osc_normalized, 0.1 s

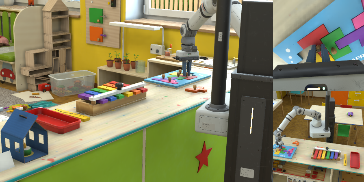R 534 474 36, 0 0 -100, -72 69 0, 13. Base. Camera -1676 -240 562, 88 40 -26, 42 -91 2

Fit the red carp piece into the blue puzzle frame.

[0.000, 0.000, 0.000, 0.000, 0.000, 0.000, 0.54, 0.000, 0.000, 0.000]
